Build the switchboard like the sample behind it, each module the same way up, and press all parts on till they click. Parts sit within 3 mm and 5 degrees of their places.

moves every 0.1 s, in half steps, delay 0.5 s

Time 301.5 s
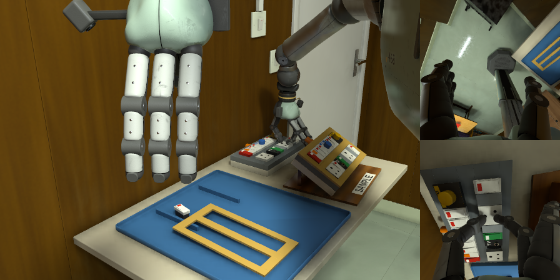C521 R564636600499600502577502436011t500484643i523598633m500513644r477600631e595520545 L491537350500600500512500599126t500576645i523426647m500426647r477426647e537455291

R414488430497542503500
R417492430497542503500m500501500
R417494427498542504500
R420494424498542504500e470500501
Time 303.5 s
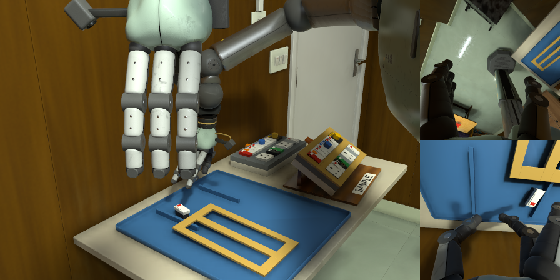C521 R488631518488599507444499417031t500475645i523602629m500524647r477603629e555525536 L491537350500600499512501599126t500576645i523426647m500426647r477426647e537455291

R499514490500504500500
hold
R501500501
hold
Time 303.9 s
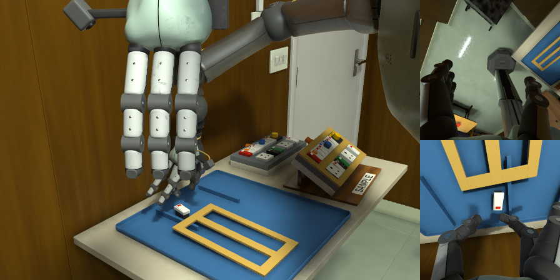C521 R480634500488599512425498434031t500475645i523602629m500524647r477603629e542529528 L491537350500600499512501599126t500576645i523426647m500426647r477426647e537455291

hold
hold
hold
hold
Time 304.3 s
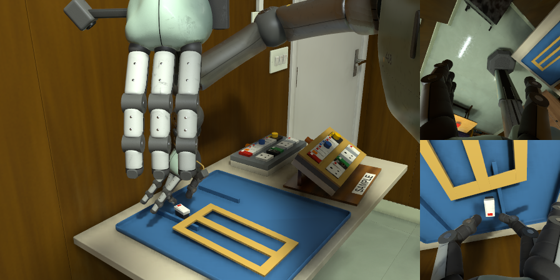C521 R479637498488598513423499436031t500475645i523602629m500524647r477603629e541531527 L491537350500600499512501599126t500576645i523426647m500426647r477426647e537455291

R504500502
hold
hold
R501498499
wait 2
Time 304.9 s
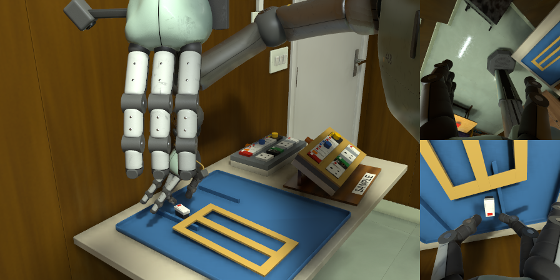C521 R479637498488598512423499436031t500475645i523602629m500524647r477603629e541531527 L491537350500600499512500599126t500576645i523426647m500426647r477426647e537455291

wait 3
R501506499
R503516497
R503522497
R503524497e492508491
R503520497e492508491
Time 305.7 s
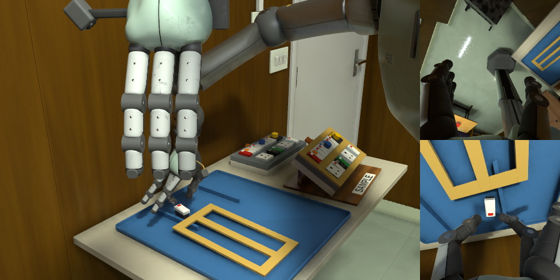C521 R479637498488598512423499436031t500475645i523602629m500524647r477603629e541531527 L491537350500600499512501599126t500576645i523426647m500426647r477426647e537455291

R500514497e493506493
R501510499
R503504500
R503502500
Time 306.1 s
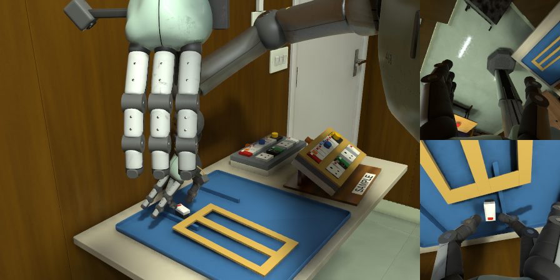C521 R479642498488599513423499436031t500475645i523602629m500524647r477603629e540533526 L491537350500600499512501599126t500576645i523426647m500426647r477426647e537455291

hold
hold
hold
Rt500504500m500497500
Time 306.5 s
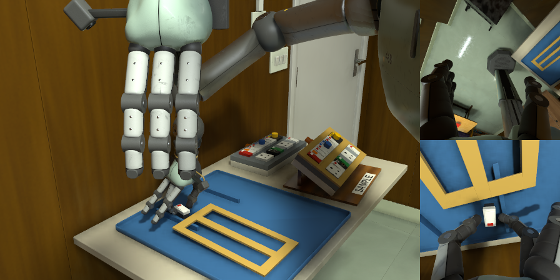C521 R479644498488598512423499436031t500475645i523602629m500524647r477603629e539534525 L491537350500600499512500599126t500576645i523426647m500426647r477426647e537455291

Rt500505500m500495500
Rt500505500
Rt500505500m500495500
Rt500505500m500495500
Rt500501500m500499500
Rt500507497i500498502m500489496r500499501
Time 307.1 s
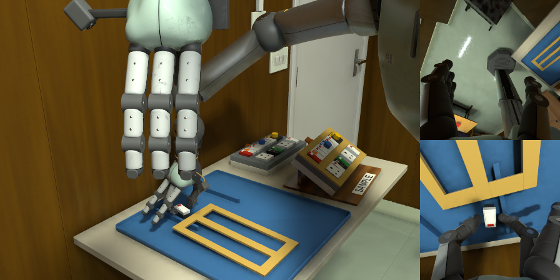C521 R479644498488598512423499436027t500477645i523602629m500522646r477603629e539534525 L491537350500600499512500599126t500576645i523426647m500426647r477426647e537455291

Rt500514494i500494505m500479491r500496504
Rt500519492m500473487r500492506
Ri500494505r500493506
R501490499t500518492i500494505m500473487r500494505
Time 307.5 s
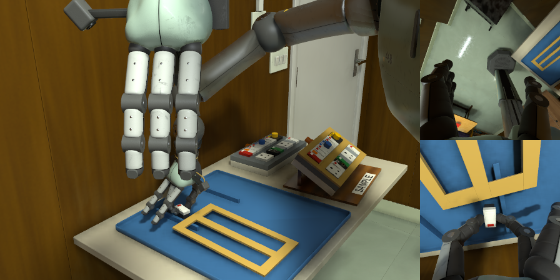C521 R479644498488598512423499436019t500481645i523602629m500518647r477603629e539534525 L491537350500600499512500599126t500576645i523426647m500426647r477426647e537455291

R501478499i500493505r500493505
R504466504500496500500i500493505r500494504
R512460513500486500500
R522466523500470500500i500495503r500496503
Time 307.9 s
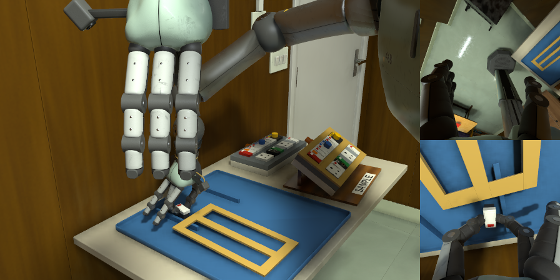C521 R479644498488598512423499436016t500483644i523597634m500516646r477596635e539534525 L491537350500600499512500599126t500576645i523426647m500426647r477426647e537455291

R531480536500454500500i500497502r500495503
R536494543500446500500
R537502545500444500500i500498501r500499500
R534504542501446499500i500499500r500499500
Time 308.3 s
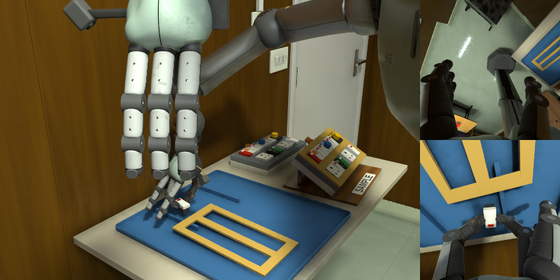C521 R480638499487598512426499432016t500483644i523589640m500516646r477589640e542531527 L491537350500600499512500599126t500576645i523426647m500426647r477426647e537455291

R527508535501456499500i500499500r500498501
R519514523500468500500i500498501r500496502e515494508
R510520510500484500500i500496502r500496502
R503518503
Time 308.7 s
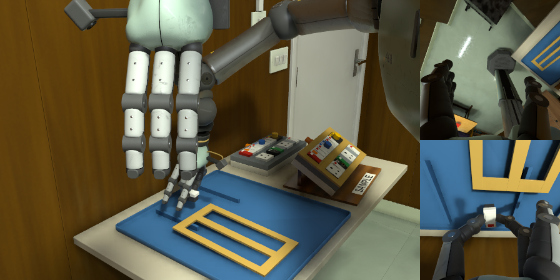C521 R487636508484598506457499410016t500483644i523586642m500516646r477585642e553527535 L491537350500600500512500599126t500576645i523426647m500426647r477426647e537455291

R503510500
R501502499i500497501r500498501
hold
Ri500497501
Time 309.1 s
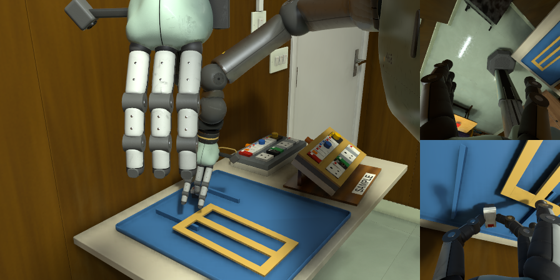C521 R491639514483599503480500402016t500483644i523584643m500516646r477582644e558526538 L491537350500600499512501599126t500576645i523426647m500426647r477426647e537455291

hold
hold
hold
hold
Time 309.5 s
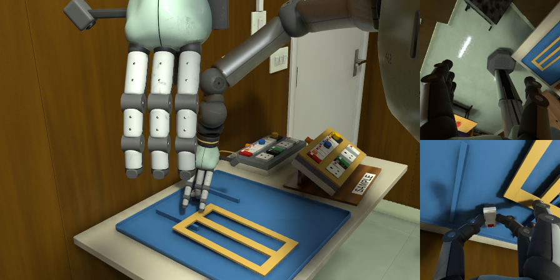C521 R491641514483599503481500402016t500483644i523579644m500516646r477579645e558527537 L491537350500600499512501599126t500576645i523426647m500426647r477426647e537455291

R503502497
R503508497
R501510499
R501508499
R501508499
R503506500
R503504500
R501504499
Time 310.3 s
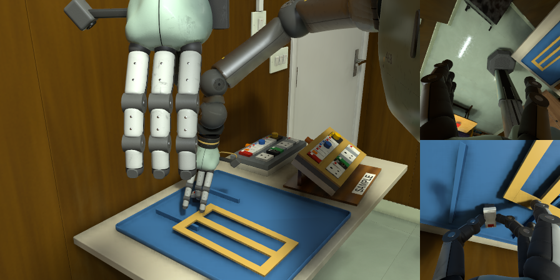C521 R491643514483599503480500402016t500483644i523578645m500516646r477579645e557527537 L491537350500600499512501599126t500576645i523426647m500426647r477426647e537455291

hold
R501498499
hold
hold
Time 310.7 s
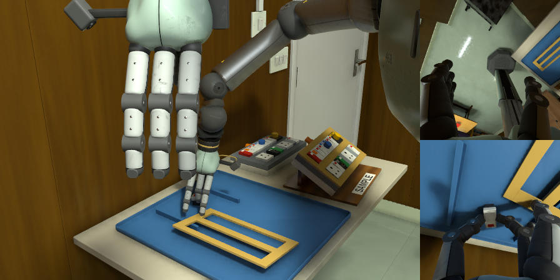C521 R491644514483599503481499402016t500483644i523579645m500516646r477579645e557528537 L491537350500600499512501599126t500576645i523426647m500426647r477426647e537455291

hold
hold
hold
R500498497t500511496m500481492
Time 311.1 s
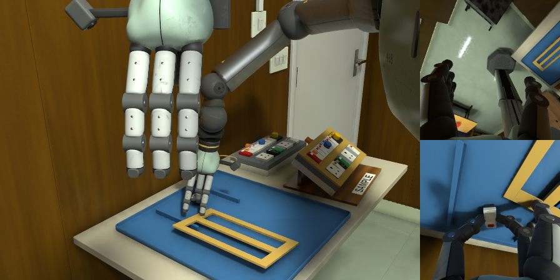C521 R491644514483599502481499402016t500483644i523579644m500516646r477579645e557528537 L491537350500600499512501599126t500576645i523426647m500426647r477426647e537455291

R500496497t500503499i500499500m500495499
R501496499t500499500i500501500m500501500
R501496499i500501500
Rt500499500
R501496499m500500499
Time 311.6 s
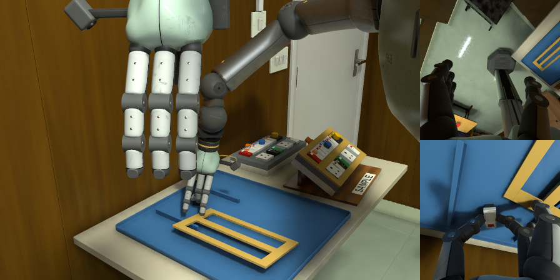C521 R491644514483599503480499402016t500483644i523579644m500516646r477579645e557528537 L491537350500600499512501599126t500576645i523426647m500426647r477426647e537455291

R501492499t500496500m500503500
R501486499t500494500i500506497m500505500r500510495
R501478499i500518489r500514492
R501470499i500519487r500517489
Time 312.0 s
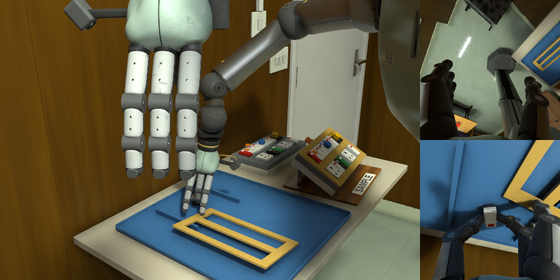C521 R491644514483599503480500402020t500481645i523579645m500519647r477579645e557528537 L491537350500600499512501599126t500576645i523426647m500426647r477426647e537455291

R503470500i500514490m500501500r500512491
R504476499500498500500i500509493r500508494
R501486499r500506495
Rr500504496
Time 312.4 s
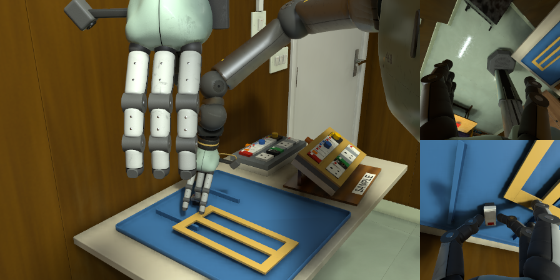C521 R491642514483599503481500402027t500477645i523582643m500522646r477584643e558527537 L491537350500600499512501599126t500576645i523426647m500426647r477426647e537455291

hold
Ri500501499r500502498
Rr500502498
hold
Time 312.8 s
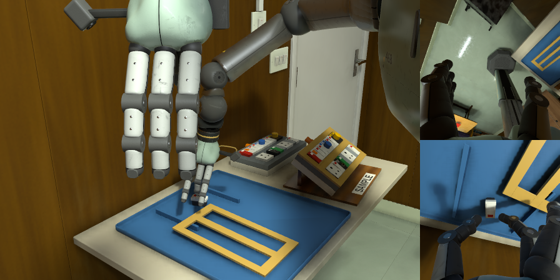C521 R491637514483599503481499402031t500475645i523600631m500524646r477599632e560525538 L491537350500600499512501599126t500576645i523426647m500426647r477426647e537455291

hold
hold
R501484499t500496500m500504500r500503498
R501472499500504500500t500492500m500507500
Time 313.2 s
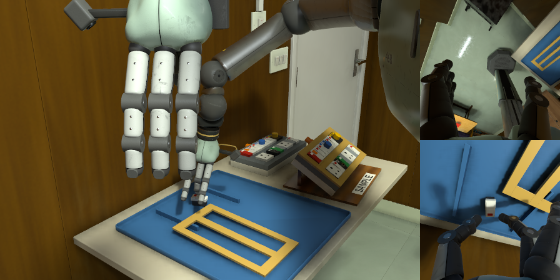C521 R491637514483599503481500402031t500475645i523602629m500524646r477598633e559525538 L491537350500600499512501599126t500576645i523426647m500426647r477426647e537455291

R500476497499518499500t500489500m500510500r500504496
R501486499500534497500m500508500
R501492499500548494500
R500496497497554494500
R500498497497558494500
R500498497497558494500e475504488
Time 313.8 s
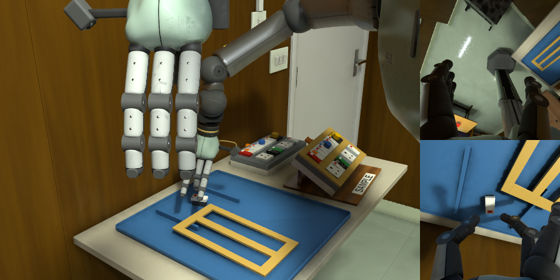C521 R491633514484599503476499403043t500469645i523602629m500530647r477600631e560524539 L491537350500600499512501599126t500576645i523426647m500426647r477426647e537455291

R501498499496558496500
R501498499497558497500
R501500499494558497500
R501500499494556497500
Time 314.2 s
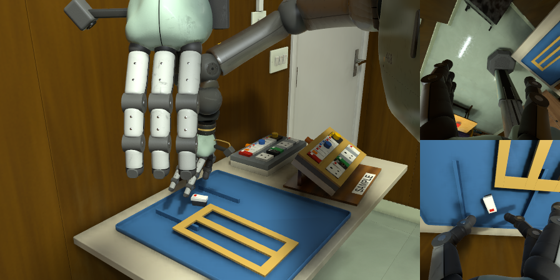C521 R490632514490599507440500420052t500464645i523603629m500534646r477602629e556525537 L491537350500600499512501599126t500576645i523426647m500426647r477426647e537455291

R501500499496556498500e487506493
R501502499496558498500
R501502499494558500500
R501504499494556500500
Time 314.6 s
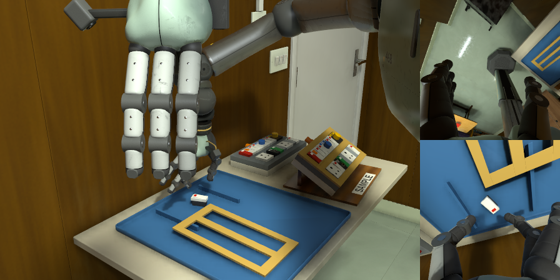C521 R490632513496600507411500454053t500464645i523603629m500534646r477602629e553527535 L491537350500600499512501599126t500576645i523426647m500426647r477426647e537455291

R503504500494550500500
R501506499496540501500
R503510500499528501500
R501512499499514501500e494502497
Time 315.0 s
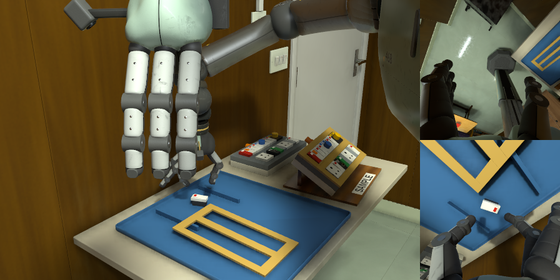C521 R490633513500600504400500496053t500464645i523603629m500534646r477602629e552528534 L491537350500600499512501599126t500576645i523426647m500426647r477426647e537455291

R501508499499506501500
R501502499
hold
hold
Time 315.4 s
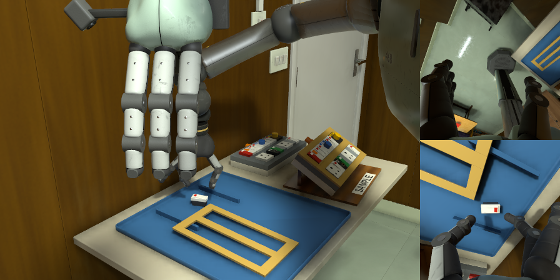C521 R490635514500600501404500527053t500464645i523603629m500534646r477602629e552530534 L491537350500600499512501599126t500576645i523426647m500426647r477426647e537455291

hold
hold
hold
hold
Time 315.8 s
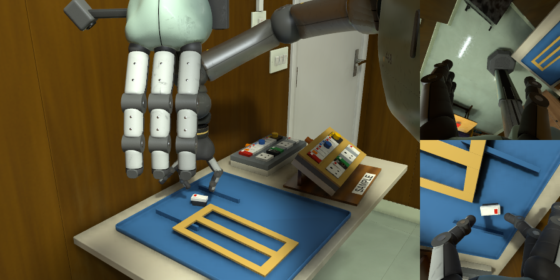C521 R490636513500600500404500529053t500464645i523603629m500534646r477602629e552530534 L491537350500600499512501599126t500576645i523426647m500426647r477426647e537455291

R501512499
R500526497
R500532497
R500530500
R501520499
R501508499
hold
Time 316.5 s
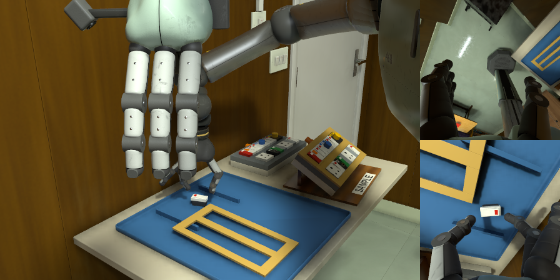C521 R490639513500600500404500529053t500464645i523603629m500534646r477602629e551532533 L491537350500600499512501599126t500576645i523426647m500426647r477426647e537455291

R501500499
hold
hold
Rt500502500m500498500
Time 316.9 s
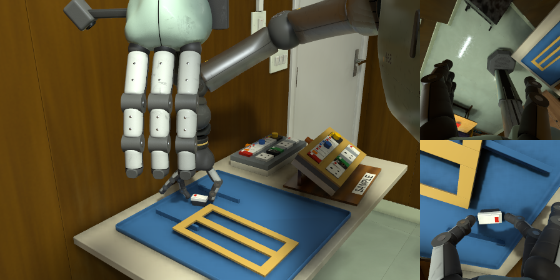C521 R490644513500600500404500529053t500464645i523603629m500534646r477602629e550534532 L491537350500600499512501599126t500576645i523426647m500426647r477426647e537455291

Rt500505500m500495500
hold
Rt500505500m500495500
Rt500505500m500495500
Rt500501500m500499500
Rt500507498i500498502m500489497r500498502
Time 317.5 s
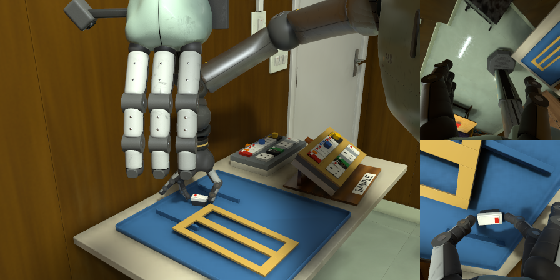C521 R490645513500600500404500529050t500465645i523603629m500533646r477602629e550534532 L491537350500600499512501599126t500576645i523426647m500426647r477426647e537455291

Rt500514496i500494505m500478493r500495504
R503496500t500519494m500471489r500494505
R501484499i500494505m500472490r500494505
R503466500t500520495i500494505m500472490r500494505
R511448509i500493505r500493505
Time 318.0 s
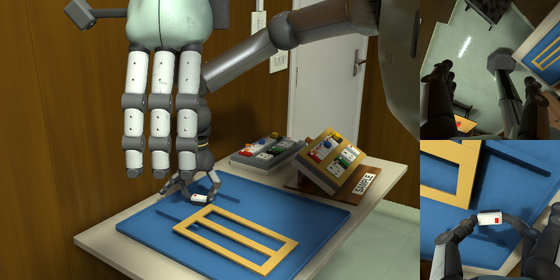C521 R490645513500600500404500529042t500469645i523602629m500529647r477602629e550534532 L491537350500600499512501599126t500576645i523426647m500426647r477426647e537455291

R523436522500504500500i500493505r500493504
R547442547500508500500t500519494i500493504r500493504
R566454570500512500500i500493504r500493504
R577466581499514499500i500493504r500493504
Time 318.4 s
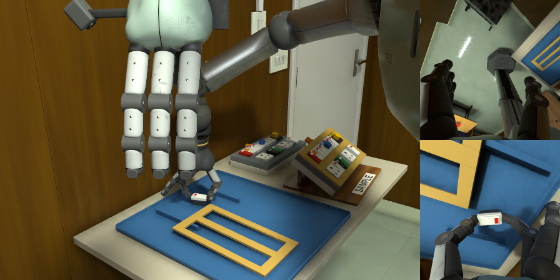C521 R490642513500600500404500529039t500470644i523596634m500527646r477596634e551533533 L491537350500600499512501599126t500576645i523426647m500426647r477426647e537455291

R578476583499514499500i500493504r500493504
R580484584500514500500r500494503
R577488581500514500500r500495503
R577490581501514499500
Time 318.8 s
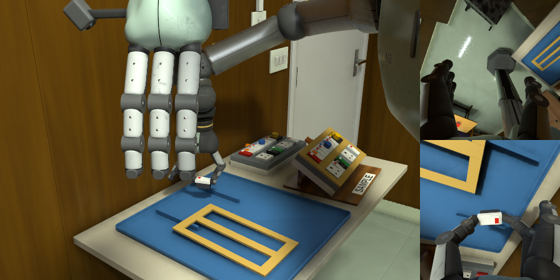C521 R497630521500600500406500533039t500471645i523588640m500527646r477588640e564526540 L491537350500600500512500599126t500576645i523426647m500426647r477426647e537455291

R575492583501514499500
R577496584500516500500
R577500581500516500500
R580502584500514500500
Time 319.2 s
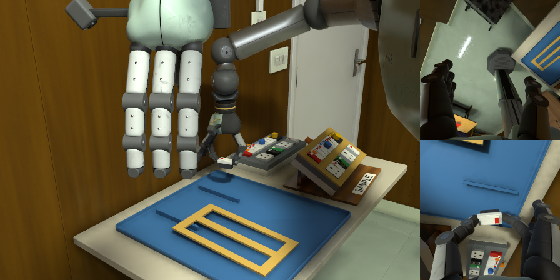C521 R514626540500600500410500543039t500471645i523581644m500527646r477580644e582521545 L491537351500600499512501599126t500576645i523426647m500426647r477426647e537455291

R575506580500514500500
R566510570501512501500
R554514554501510501500
R533518532
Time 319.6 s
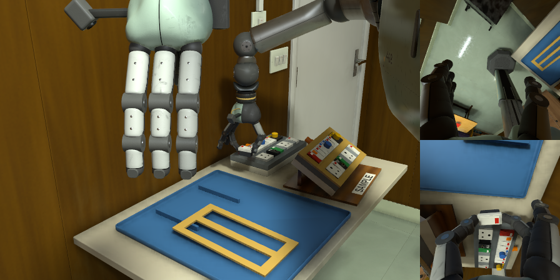C521 R530625559500600500415500553039t500471645i523580645m500527646r477578645e594517545 L491537351500600499512501599126t500576645i523426647m500426647r477426647e537455291

R517518515501502499500
R507514504501502499500
hold
R500500497
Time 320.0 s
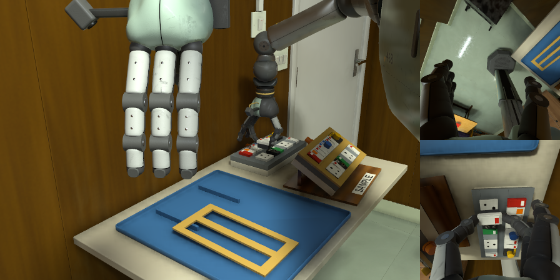C521 R545627577500600500421500561039t500471645i523580645m500527646r477578646e600515545 L491537351500600499512501599126t500576645i523426647m500426647r477426647e537455291

hold
hold
hold
Ri500509495m500471490r500510495
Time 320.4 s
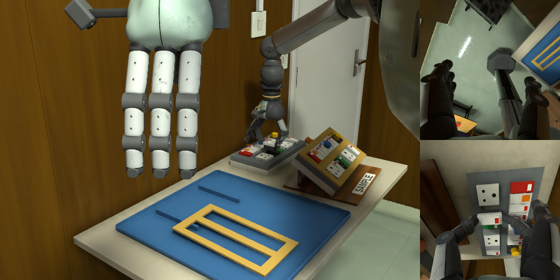C521 R549631580501600500422500563039t500471645i523580645m500527646r477578646e599516545 L491537351500600499512501599126t500576645i523426647m500426647r477426647e537455291

Ri500511494r500511494
Ri500511493r500511494
Ri500509494r500510493
Ri500508494r500509493
Ri500508494r500508494
